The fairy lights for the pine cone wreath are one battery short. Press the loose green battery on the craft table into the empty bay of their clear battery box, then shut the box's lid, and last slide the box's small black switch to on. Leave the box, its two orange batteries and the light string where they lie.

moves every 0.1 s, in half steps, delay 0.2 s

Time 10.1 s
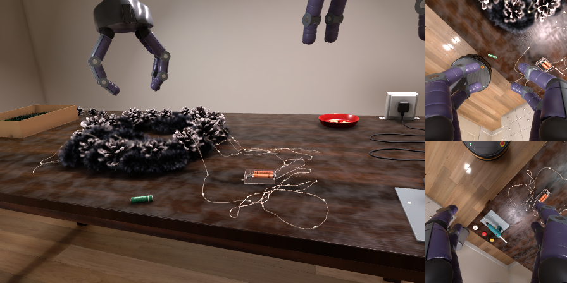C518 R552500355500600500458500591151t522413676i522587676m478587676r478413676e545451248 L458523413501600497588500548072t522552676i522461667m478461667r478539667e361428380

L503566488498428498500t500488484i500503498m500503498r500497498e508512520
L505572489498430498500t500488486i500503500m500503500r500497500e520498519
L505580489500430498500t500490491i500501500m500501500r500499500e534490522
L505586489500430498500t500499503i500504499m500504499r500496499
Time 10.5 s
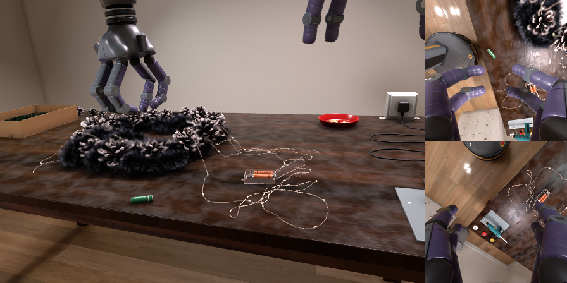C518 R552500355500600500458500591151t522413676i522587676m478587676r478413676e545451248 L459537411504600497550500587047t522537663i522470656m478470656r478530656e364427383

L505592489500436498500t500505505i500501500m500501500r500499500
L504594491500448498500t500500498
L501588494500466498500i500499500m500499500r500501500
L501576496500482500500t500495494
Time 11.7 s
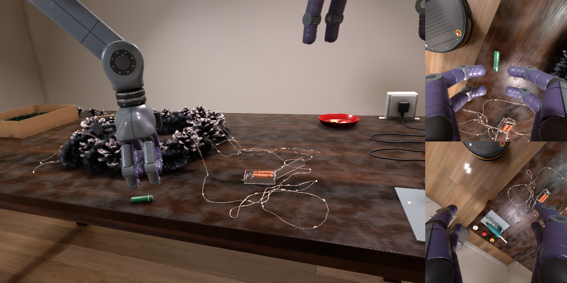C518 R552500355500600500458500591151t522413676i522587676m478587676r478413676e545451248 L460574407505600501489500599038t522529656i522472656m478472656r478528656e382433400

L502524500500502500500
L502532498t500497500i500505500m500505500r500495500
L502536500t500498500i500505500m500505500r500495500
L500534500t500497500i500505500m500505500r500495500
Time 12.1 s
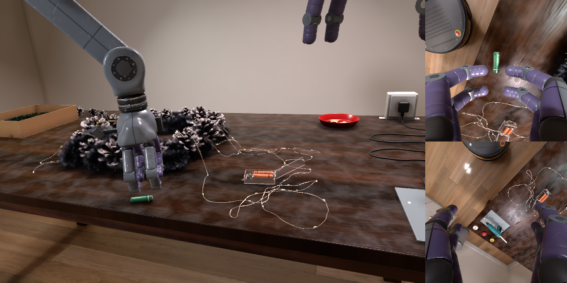C518 R552500355500600500458500591151t522413676i522587676m478587676r478413676e545451248 L461577407505600500490500600029t522524656i522476656m478476656r478524656e383435402

L500528500t500497500i500505500m500505500r500495500
L500520500t500496500i500505500m500505500r500495500
L500512500t500496500i500505500m500505500r500495500
L500506498t500496500i500505500m500505500r500495500
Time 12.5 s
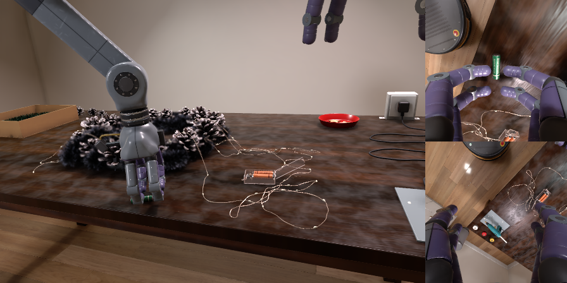C518 R552500355500600500458500591151t522413676i522587676m478587676r478413676e545451248 L461584408505600500490500600020t522521656i522482656m478482656r478518656e384441405

Lt500496500i500505500m500505500r500495500
Lt500496500i500505500m500505500r500495500
Lt500496500i500505500m500505500r500495500
Lt500501500i500500499m500505500r500495500
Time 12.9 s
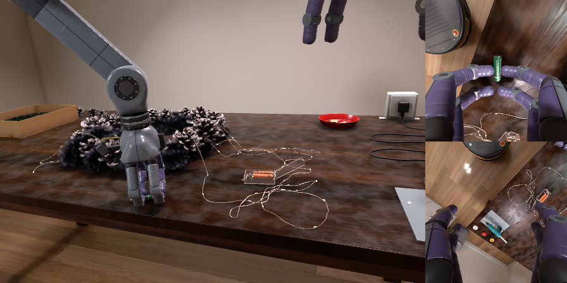C518 R552500355500600500458500591151t522413676i522587676m478587676r478413676e545451248 L461586407505600501490500600009t522516656i522488656m478488656r478512656e385442406

Lt500499499i500502499m500501500r500499500
Lt500498498i500505497m500502498r500498498
Lt500495497i500507496m500505496r500495496
Lt500494497i500508496m500506496r500494496
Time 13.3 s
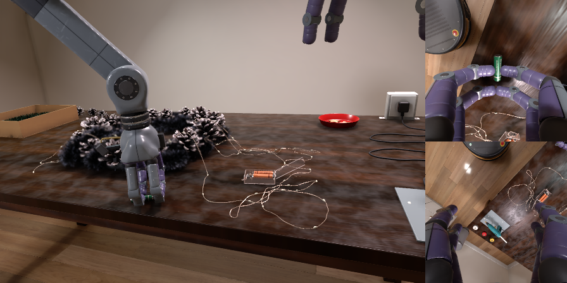C518 R552500355500600500458500591151t522413676i522587676m478587676r478413676e545451248 L461586407505600501490500600008t522515656i522488656m478491656r478509656e385442406

hold
Li500509495m500506497r500494497
hold
L500498500i500510495
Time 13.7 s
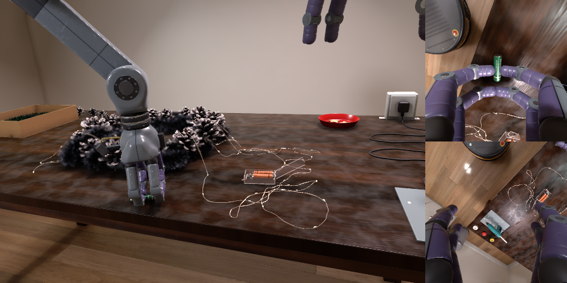C518 R552500355500600500458500591151t522413676i522587676m478587676r478413676e545451248 L461586407505600501490500600007t522515656i522488656m478492655r478508655e385442406

L504482501500504500500
L512466503500514500500
L521462505500536500500
L531466507500558498500
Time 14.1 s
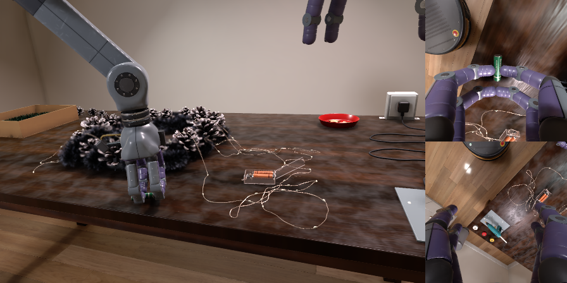C518 R552500355500600500458500591151t522413676i522587676m478587676r478413676e545451248 L462583408505600501493500600007t522515656i522489657m478493654r478507654e385441406

L539474511498572498500
L542478512498578498500
R500500500 L544482512498580498500
L546486512498582498500
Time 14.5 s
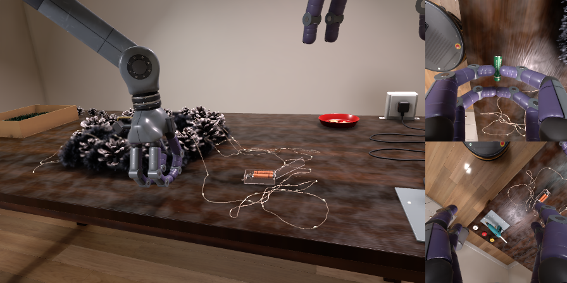C518 R552500355500600500458500591151t522413676i522587676m478587676r478413676e545451248 L469576409506600497538500592007t522515656i522489657m478493655r478507654e383442405

L546488512497582497500
L546490512497580497500
L544494512498576498500
L543496510498572498500
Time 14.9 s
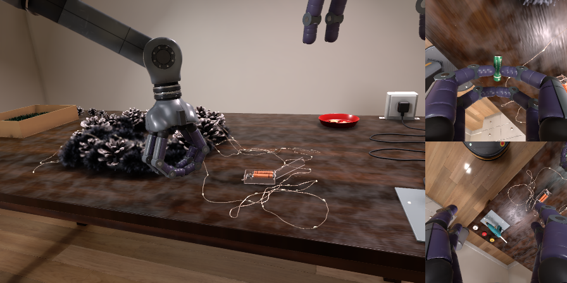C518 R552500355500600500458500591151t522413676i522587676m478587676r478413676e545451248 L479573412505600491585501552007t522515656i522489657m478493655r478507655e383455410

L541496509498566500500
L537498508500562500500
L537498510500560500500
L542498512500568500500
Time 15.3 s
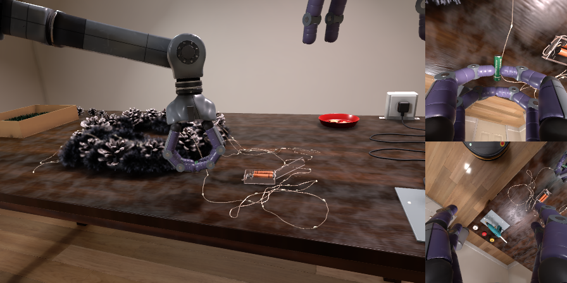C518 R552500355500600500458500591151t522413676i522587676m478587676r478413676e545451248 L488572414500599488600500501007t522515656i522489657m478493655r478507655e385478414

L551500511500576502500
L553500512500580502500
L555500512500582502500
L553502512500582502500
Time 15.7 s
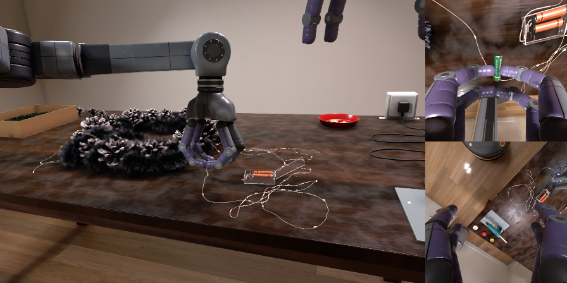C518 R552500355500600500458500591151t522413676i522587676m478587676r478413676e545451248 L497572417493599487586500449007t522515656i522489657m478493655r478507655e395503412

L553502512500580502500
L554504514502580502500
L554506514502580500500
L550508513500574500500
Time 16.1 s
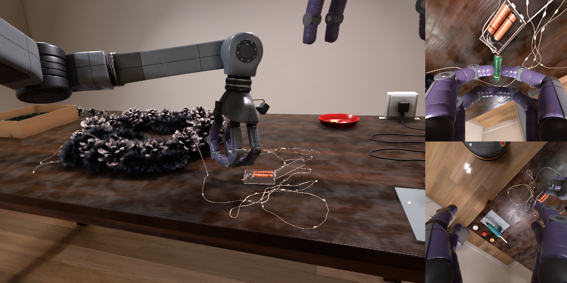C518 R552500355500600500458500591151t522413676i522587676m478587676r478413676e545451248 L509572420485599493541499409007t522515656i522489657m478493655r478507655e412512411

L544508512502564502500
L537508508502546500500
L527508506502528498500
L513504505502512498500
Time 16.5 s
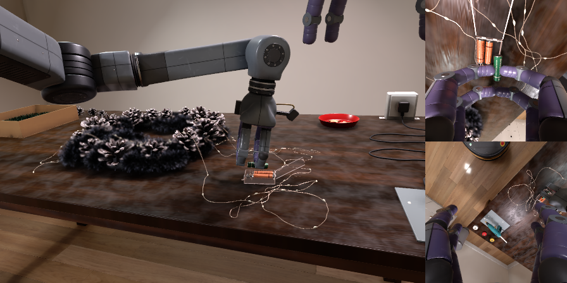C518 R552500355500600500458500591151t522413676i522587676m478587676r478413676e545451248 L519574423481598501489499401007t522515656i522489657m478493655r478507655e425512410

hold
hold
hold
L496512501499498496500
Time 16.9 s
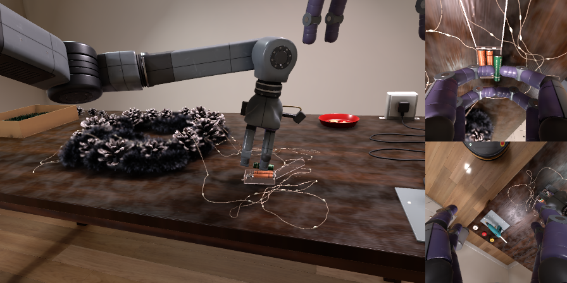C518 R552500355500600500458500591151t522413676i522587676m478587676r478413676e545451248 L522575424482598504480500402007t522515656i522489657m478493655r478507655e429512410

L491526504497498493500
L491530504499498496500
L496524501
L498518500
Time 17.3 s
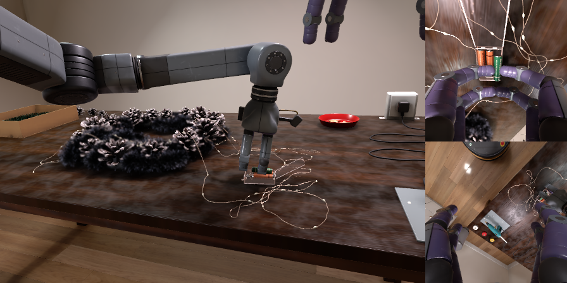C518 R552500355500600500458500591151t522413676i522587676m478587676r478413676e545451248 L521579425485599503482500402007t522515656i522489657m478493655r478507655e426513410

L500510500
L502502498
hold
L502502498
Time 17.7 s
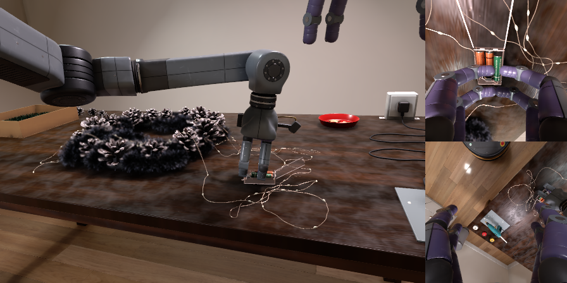C518 R552500355500600500458500591151t522413676i522587676m478587676r478413676e545451248 L521582425485599503482500402007t522515656i522488657m478493655r478507655e425514410

L504502499
hold
L502502500498500498500
L500506500498500489500
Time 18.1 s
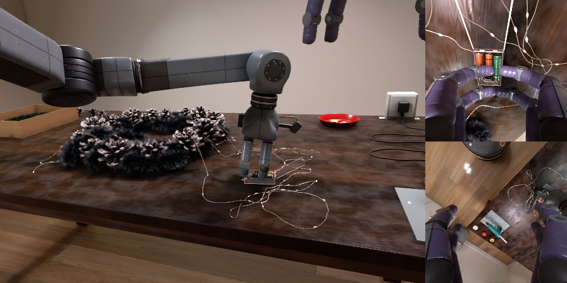C518 R552500355500600500458500591151t522413676i522587676m478587676r478413676e545451248 L521582425485599503482500402007t522515656i522488657m478493655r478507655e426514410

L498508502498500483500
hold
L498504502499500496500t500495498i500511493
hold
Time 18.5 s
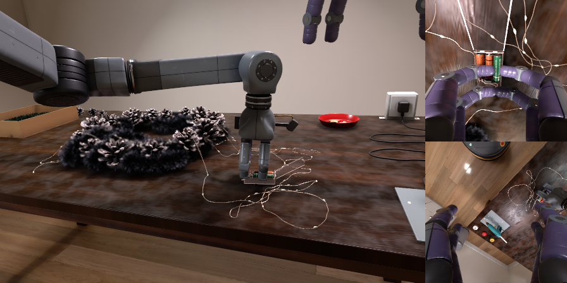C518 R552500355500600500458500591151t522413676i522587676m478587676r478413676e545451248 L522583425493600501482500402007t522515656i522488657m478493655r478507655e422514410

hold
L500500500500500500500
hold
hold
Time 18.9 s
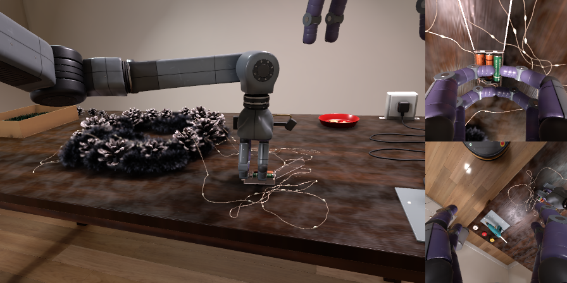C518 R552500355500600500458500591151t522413676i522587676m478587676r478413676e545451248 L522583425495600501482500402007t522515656i522488657m478493655r478507655e420514410

hold
L500500500
hold
hold
Lm500505497r500495497
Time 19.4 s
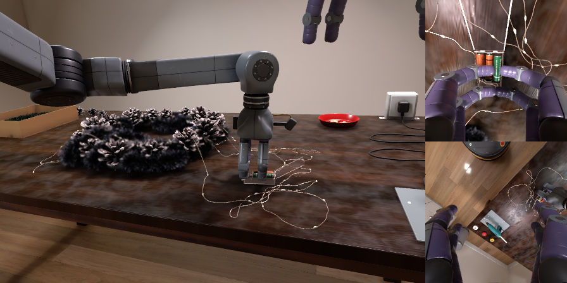C518 R552500355500600500458500591151t522413676i522587676m478587676r478413676e545451248 L522583425495600501482500402007t522515656i522489657m478493655r478507655e420513410

Lt500495498i500510494
Lt500498499i500505497m500502499r500498499
Lt500501500i500499500m500499500r500501500
Lt500502500i500498500m500497500r500503500
Lt500503500i500497500m500496500r500504500
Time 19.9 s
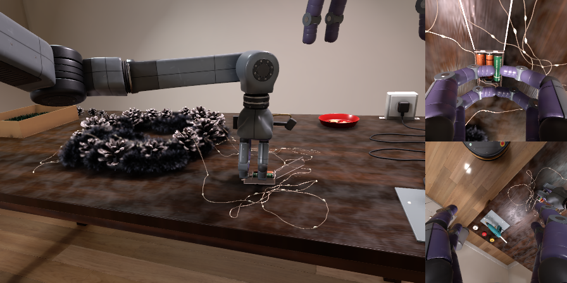C518 R552500355500600500458500591151t522413676i522587676m478587676r478413676e545451248 L522583425495600501482500402007t522515656i522489657m478492655r478507655e420513410

Lt500505500i500495500m500495500r500505500
Lt500505500i500495499m500493500r500507500
Lm500494501r500506501
Lt500501500
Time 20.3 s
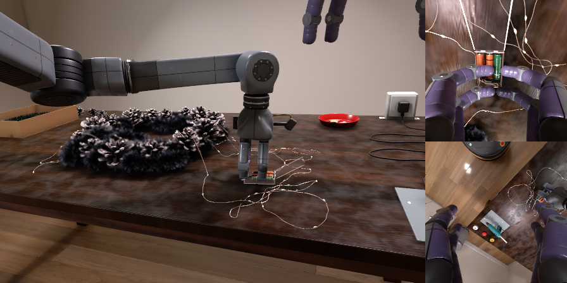C518 R552500355500600500458500591151t522413676i522587676m478587676r478413676e545451248 L522583425495600501482500402012t522518656i522486657m478489655r478511655e420513410

L499498496500500502500t500497500
L500498490501500506500
L500498484502502509500
L499500479504502511500
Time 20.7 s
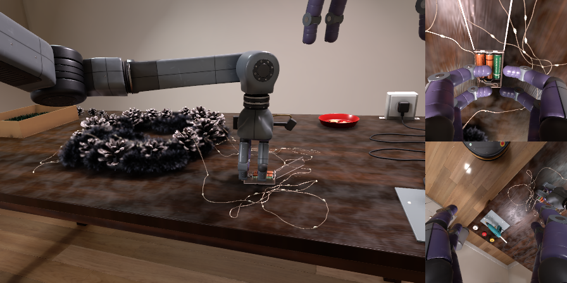C518 R552500355500600500458500591151t522413676i522587676m478587676r478413676e545451248 L522583424494600501482500402019t522520656i522482656m478483655r478517655e420514410

L500504484502500511500
L500510492501500506500
L498510498
L498510498i500499502
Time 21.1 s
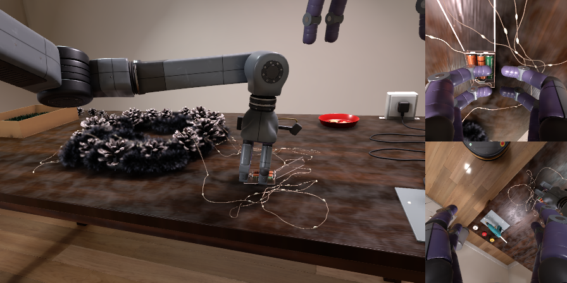C518 R552500355500600500458500591151t522413676i522587676m478587676r478413676e545451248 L521583421487599502481500402016t522518656i522483655m478483656r478517656e424514410

L498510498
Li500498504
hold
hold
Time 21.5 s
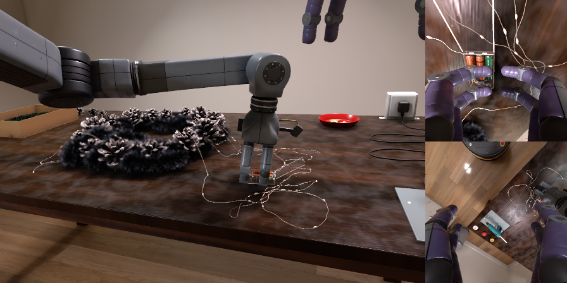C518 R552500355500600500458500591151t522413676i522587676m478587676r478413676e545451248 L521583421487599503481500402015t522518656i522484653m478483656r478517656e425514409

Li500498505
Li500497505
L502498498
L508476500498500500500i500497505
L543452501497500487500i500497504
L595428507494500470500i500500499
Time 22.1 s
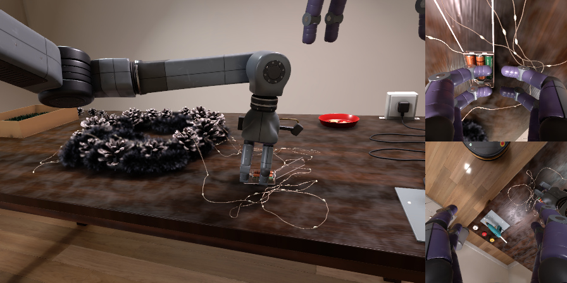C518 R552500355500600500458500591151t522413676i522587676m478587676r478413676e545451248 L522582420487599503481500402017t522518656i522482657m478483656r478517656e425514410

L624434505492502461500i500502497
L630460507493502459500
L612488503495500468500
L581504496498500483500e548514478
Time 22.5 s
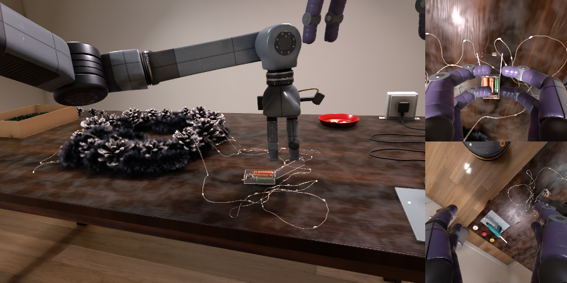C518 R552500355500600500458500591151t522413676i522587676m478587676r478413676e545451248 L543569421509600498480500402017t522518656i522482657m478483656r478517656e431513409

L557516492
L541528491
L526536494
L511542498
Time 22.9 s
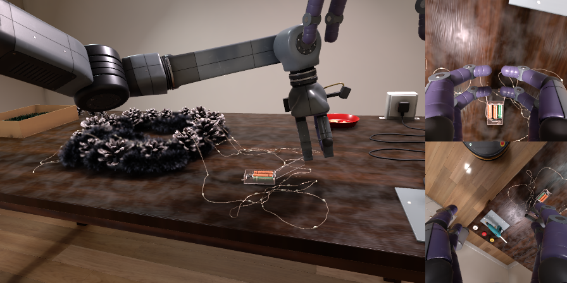C518 R552500355500600500458500591151t522413676i522587676m478587676r478413676e545451248 L561571420519598495480499402016t522518656i522483656m478483656r478517656e443515404

L493538503
L472530504
L464506506
L464474506
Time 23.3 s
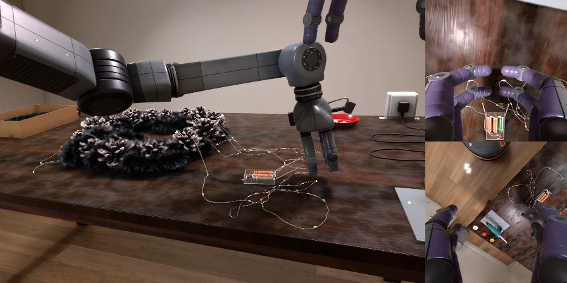C518 R552500355500600500458500591151t522413676i522587676m478587676r478413676e545451248 L562579420519598496480500402016t522518656i522483656m478483656r478517656e446517402

L462456506
L453456508
L444462510
L440474513499500504500
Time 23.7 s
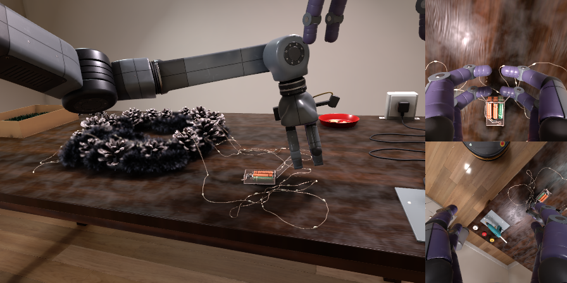C518 R552500355500600500458500591151t522413676i522587676m478587676r478413676e545451248 L553574422520598496480500402016t522518656i522483656m478483656r478517656e437516406

L438488513e448492513
L438500513499500506500e449494509
L440514511501500506500
L444526510501500506500
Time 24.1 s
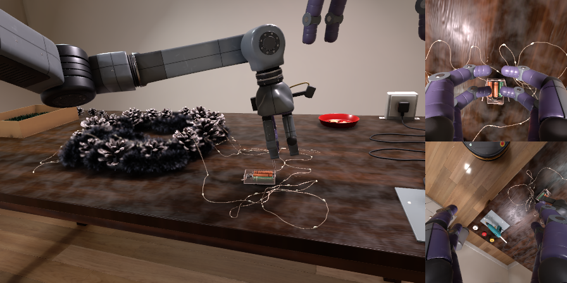C518 R552500355500600500458500591151t522413676i522587676m478587676r478413676e545451248 L539569424519598497481500402016t522518656i522483656m478483656r478517656e424514410

L453536508499500506500
L463542508499500504500
L474540506499500504500
L483532502
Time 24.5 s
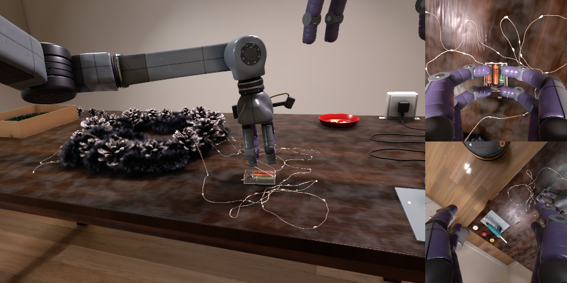C518 R552500355500600500458500591151t522413676i522587676m478587676r478413676e545451248 L528576427515599497481500402016t522518656i522483656m478483656r478517656e415512411

L491522502
L494518501
L498512500
hold
